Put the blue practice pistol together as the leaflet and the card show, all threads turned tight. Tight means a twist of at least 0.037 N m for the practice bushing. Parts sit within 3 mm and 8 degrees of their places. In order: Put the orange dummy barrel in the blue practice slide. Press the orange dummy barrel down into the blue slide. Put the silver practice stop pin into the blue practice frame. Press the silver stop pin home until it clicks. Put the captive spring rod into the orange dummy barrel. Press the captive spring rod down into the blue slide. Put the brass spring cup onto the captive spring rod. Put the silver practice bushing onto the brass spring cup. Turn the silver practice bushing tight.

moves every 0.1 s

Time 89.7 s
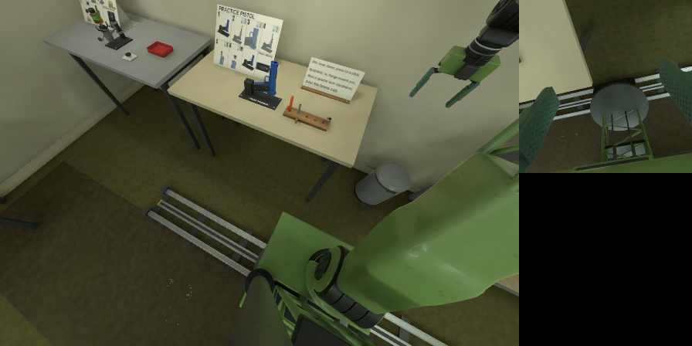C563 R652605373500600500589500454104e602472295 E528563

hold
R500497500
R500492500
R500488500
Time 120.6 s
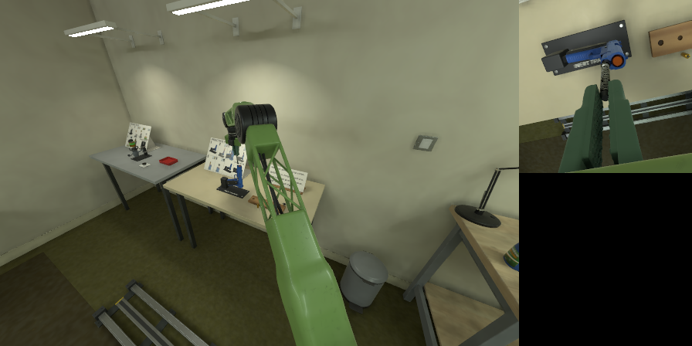C529 R465619508505599511589500454009e500537393 E486529

R500508500
R500508500499500499500
R500505500
R499503500500500500500
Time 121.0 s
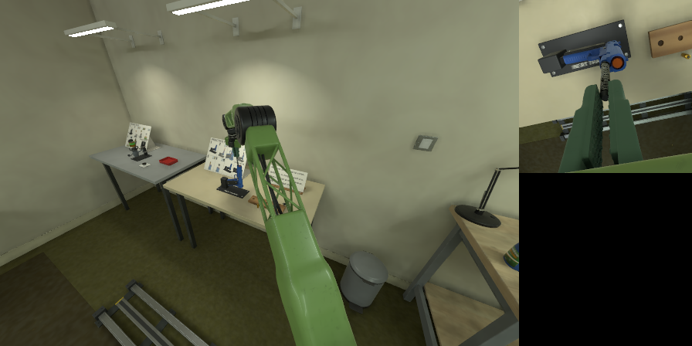C529 R465622508506599510589499454009e499538394 E486529

R499502499
hold
R500501500
R501501501497500502500
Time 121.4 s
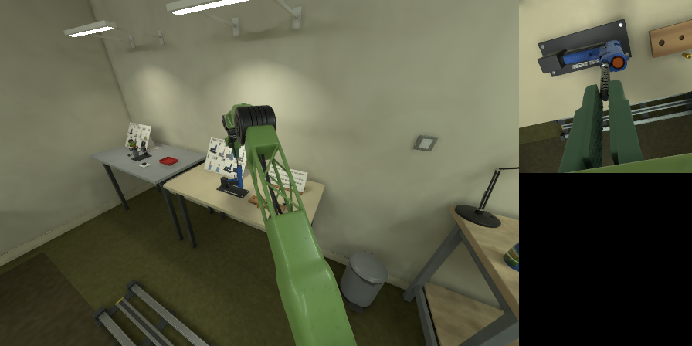C529 R465622507506599510589500454009e499538394 E486529

R501501502494500503500
R502502504493500504500
R502503503493500504500
hold
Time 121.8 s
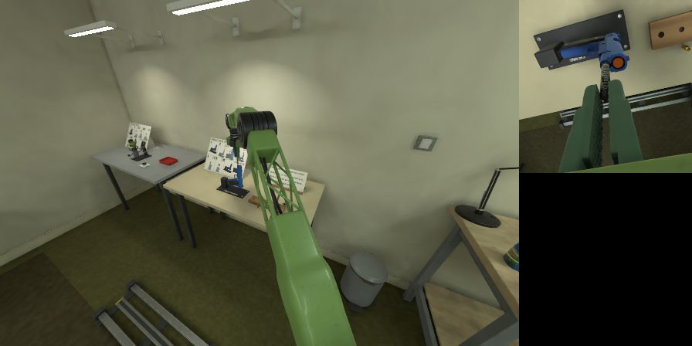C529 R465623508501600502589500454009e501544399 E486529

hold
hold
hold
hold
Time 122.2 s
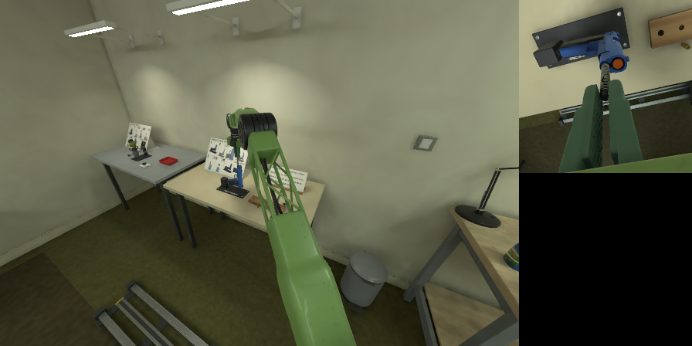C529 R466623509500600500589500454009e501545400 E486529

hold
R500508500
R500518500
R500525501
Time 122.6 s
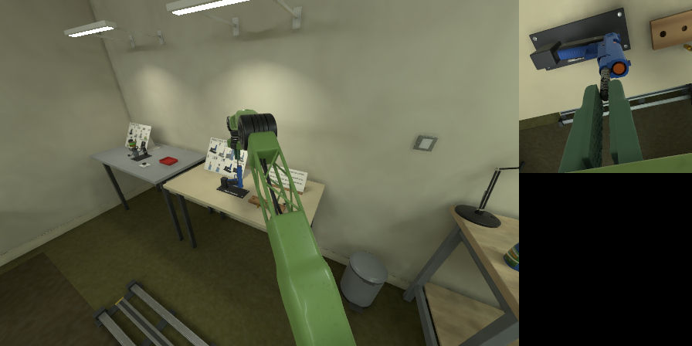C529 R466628509500600500589500454009e501545400 E486529

R500526500
R500523500
R500518500
R500510500
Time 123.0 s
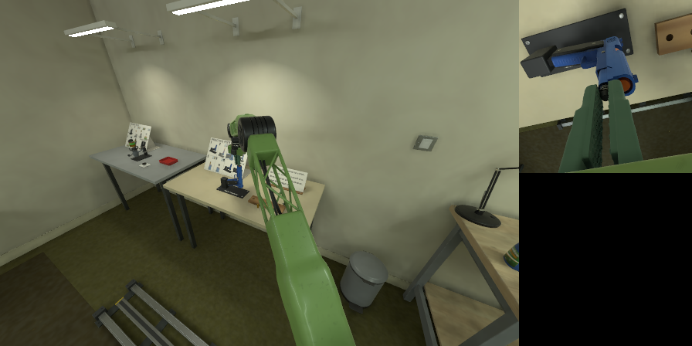C529 R466637509500600500589500454009e501548402 E486529

hold
hold
hold
R500500500500500500515
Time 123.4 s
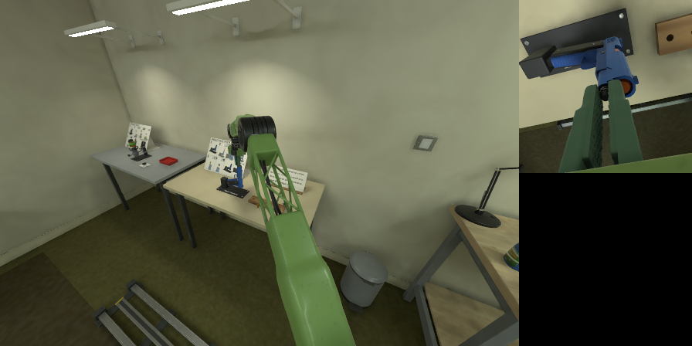C529 R466638509500600500589500454009e501548402 E486529

R500500500
hold
hold
R500499500
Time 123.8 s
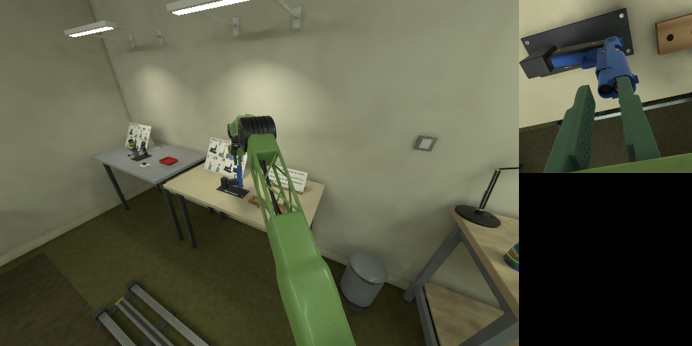C529 R466638509500600500589500454024e501548402 E486529

R500492500
R501484497
R505480485
R509483473
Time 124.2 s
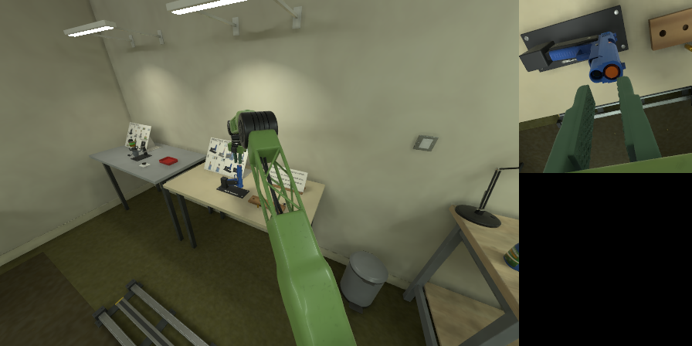C529 R467631504500600500589500454024e502543399 E486529

R514497463
R518515459
R521525461
R522529464
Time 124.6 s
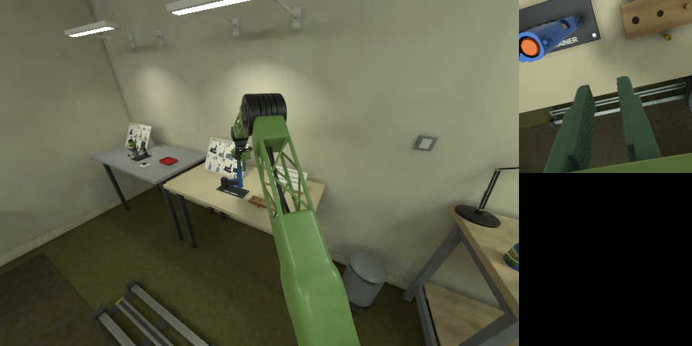C529 R476638487500600500589500454024e506528388 E486529

R523534469
R524536472
R525538475
R525539478
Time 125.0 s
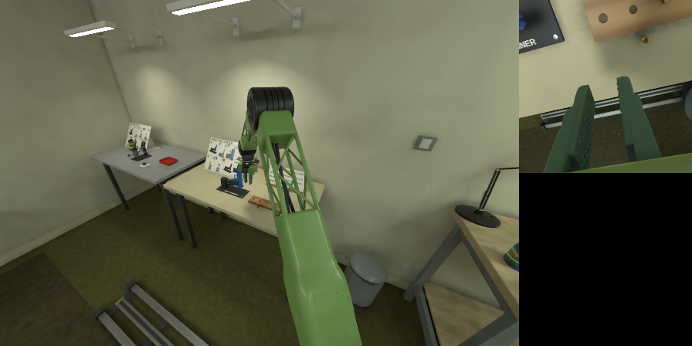C529 R486655475500600500589500454024e511524385 E486529

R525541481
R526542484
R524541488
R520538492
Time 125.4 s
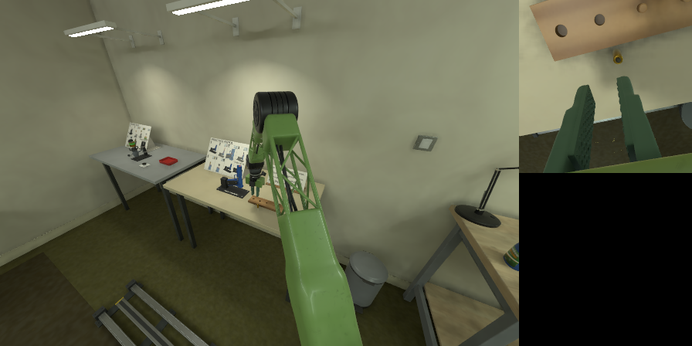C529 R496671470500600500589500454024e515527389 E486529

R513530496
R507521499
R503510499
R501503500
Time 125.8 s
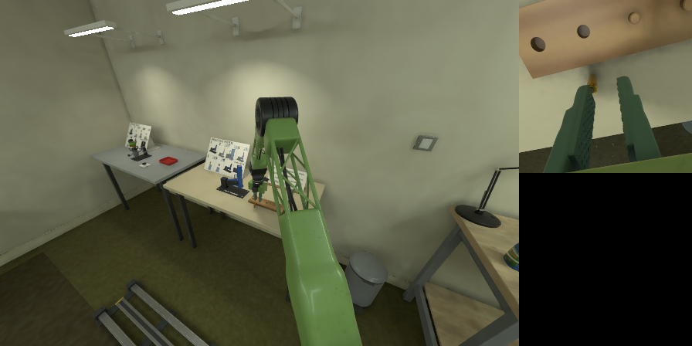C529 R500681468500600500589500454024e517531393 E486529

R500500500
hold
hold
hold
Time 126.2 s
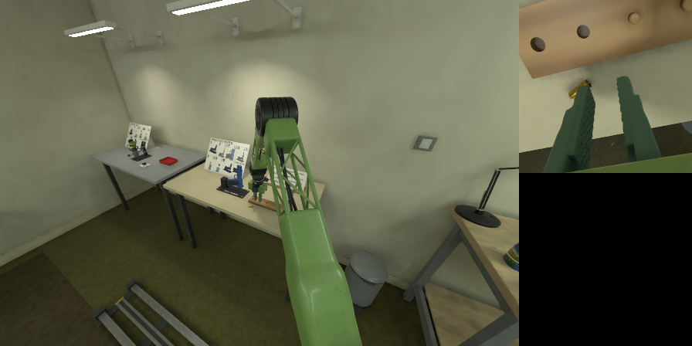C529 R500681468500600500589500454024e517531393 E486529

hold
R499492499
R498482496
R495471491
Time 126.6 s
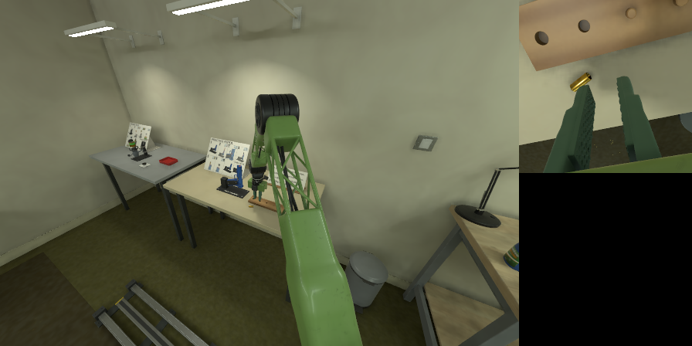C529 R499676467500600500589500454024e517529391 E486529

R492464486
R491462482
R491466481
R492477484
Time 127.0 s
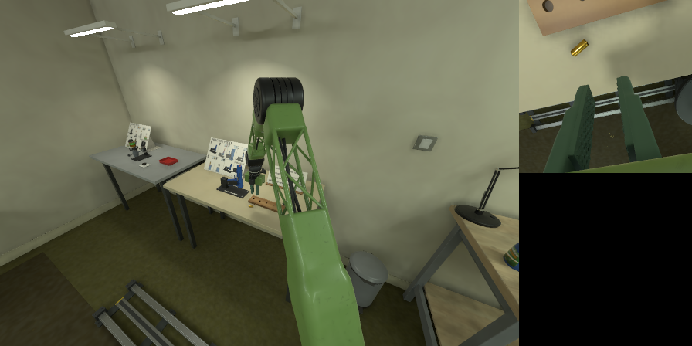C529 R496661460500600500589500454024e516518380 E486529

R493488489
R497497494
R499500498
hold
hold
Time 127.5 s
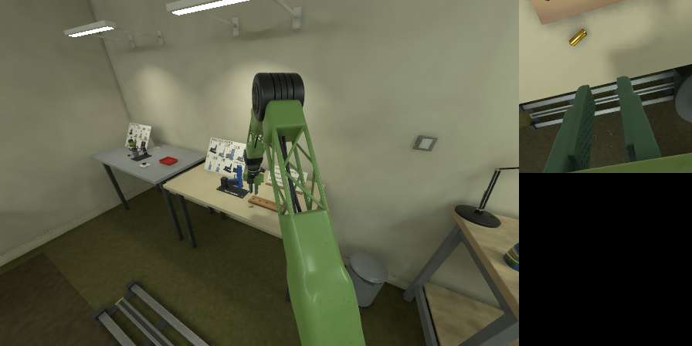C529 R494658457500600500589500454024e516515377 E486529

R497506503499505498497
R494513505498510494500
R492517507497516490500
R492516507498521488500
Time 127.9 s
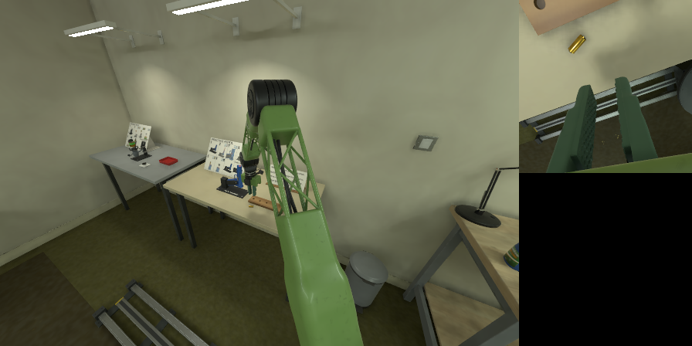C529 R492663459508600497580491441021e511520381 E486529

R492517507500523486500
R492517508502524484500
R492517509505524483500
R493517509507523483500
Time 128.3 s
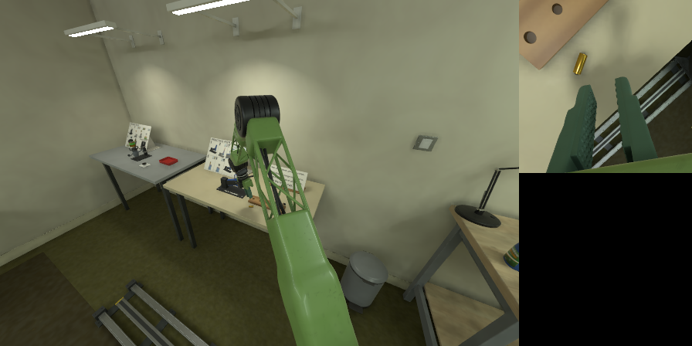C529 R489669462526596493555479419021e500531388 E486529

R493517509509522482500
R493517509511522482500
R493517509514521482500
R495517508516520482500
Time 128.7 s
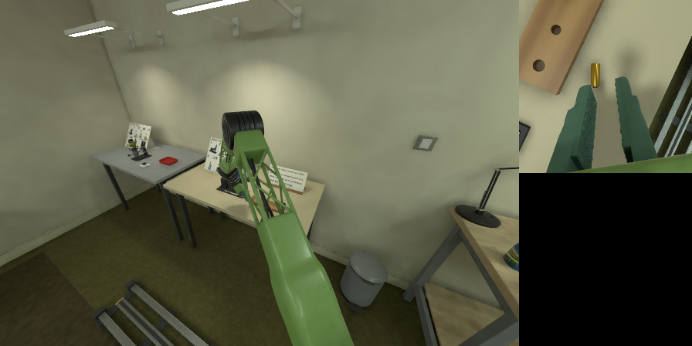C529 R486677466548587494518483403021e488544394 E486529

R498517507514516485500
R501516506509510490500
R502512503505505494500
R501506501502502497500
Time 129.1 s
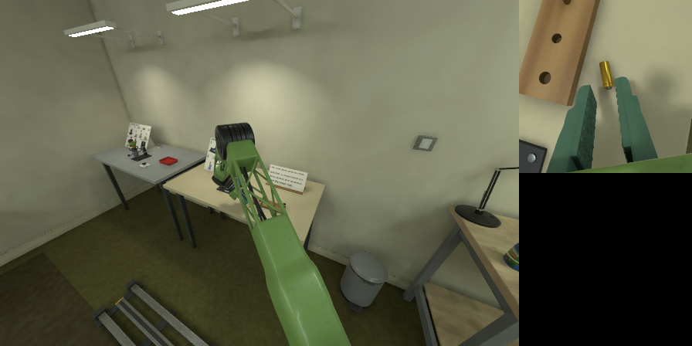C529 R485684469564577497495500400021e481554398 E486529

hold
hold
hold
R505506499
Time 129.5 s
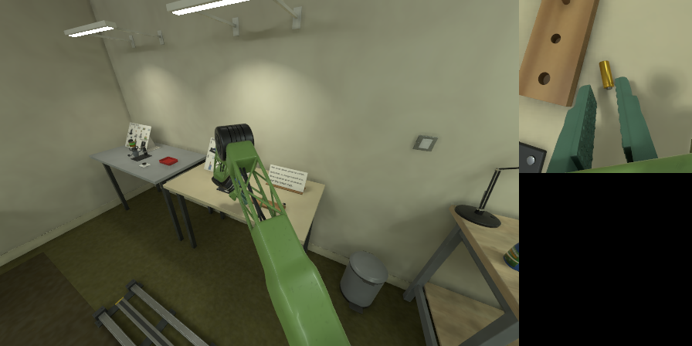C529 R486685469564576497495500400021e480554398 E486529

R511512499
R512514499
R509511499
R507509499
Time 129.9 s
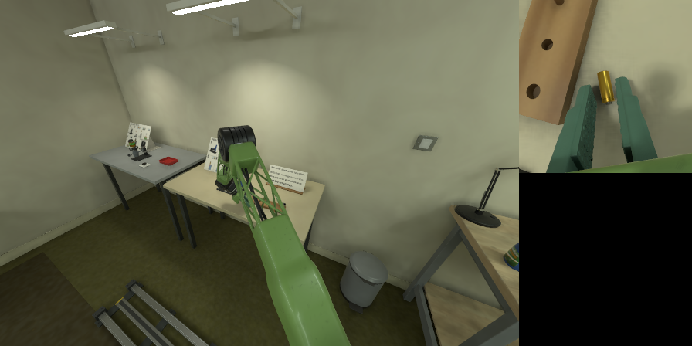C529 R490690469564576497495500400021e482556400 E486529

R507508500
R504505500
R501502500
hold
hold
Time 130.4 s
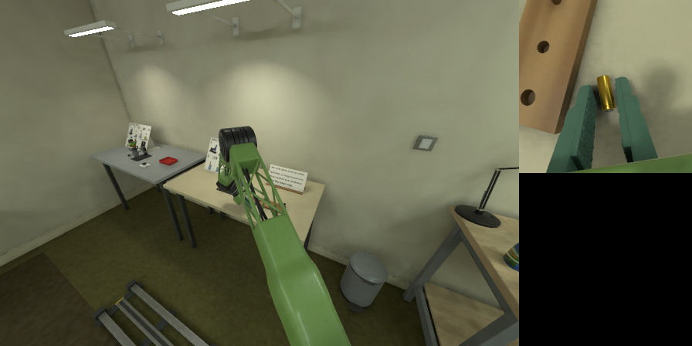C529 R492692469564576497495500400021e483557401 E486529

R500500500500501500479
hold
hold
hold
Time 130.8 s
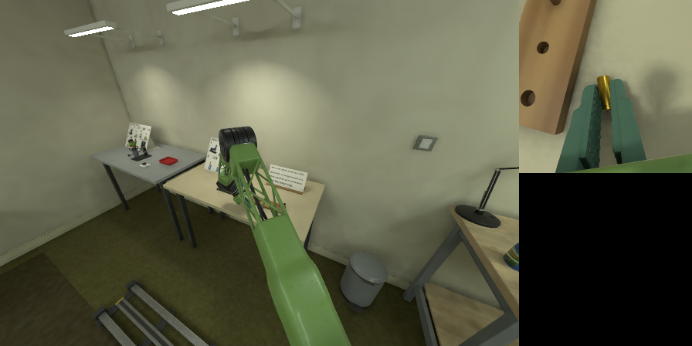C529 R492692469564576496494500400012e483557401 E486529

hold
hold
R500496500
R500487500
R500482499499499502500
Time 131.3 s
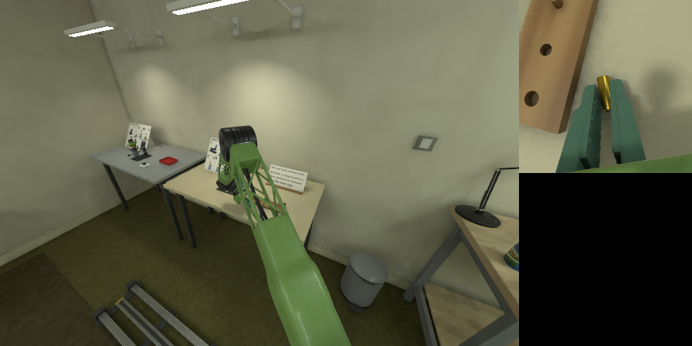C529 R492690469564576496494500400011e483556400 E486529

R501482499498499505500
R501488497493500510500
R499496494485500517500
R498501492481498522500
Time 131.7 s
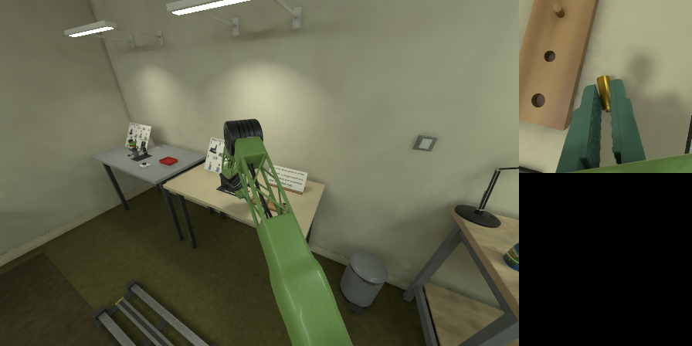C529 R492685467552584487496487401011e490550399 E486529

R498502492481497525500
R497501493483497527500
R497501494486497529500
R497501493488496531500
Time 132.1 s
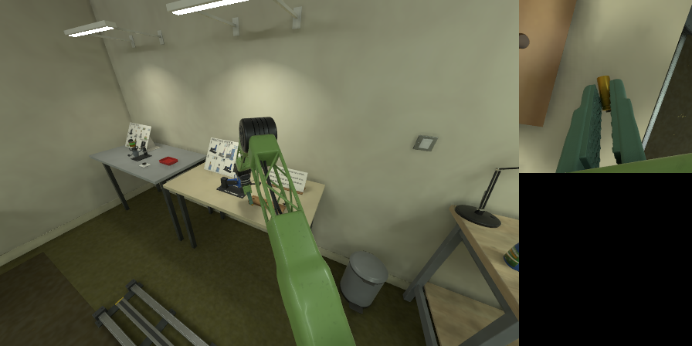C529 R491685464519592466512464407011e503549403 E486529

R497501494491496531500
R496501495494497531500
R495501495496497532500
R495501497499498533500
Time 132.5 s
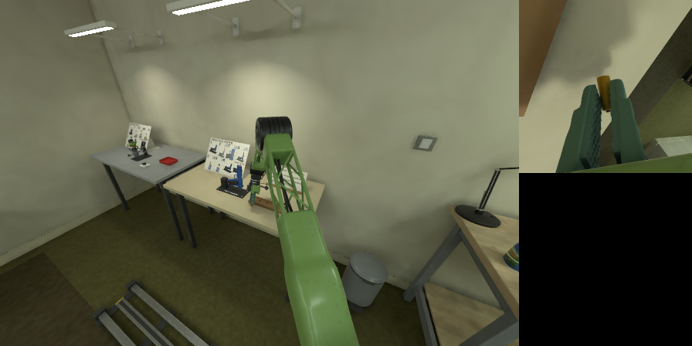C529 R489685462484589458532464412011e518549407 E486529

R494502499502499533500
R492501501506500531500
R490501503508501529500
R492502503507502523500
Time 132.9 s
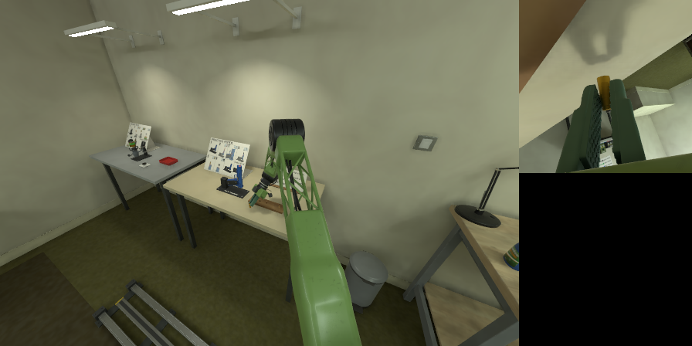C529 R486686461446574461546487412011e530552411 E486529

R495507503504502515500
R496510501501501508500
R498513500
R500510500
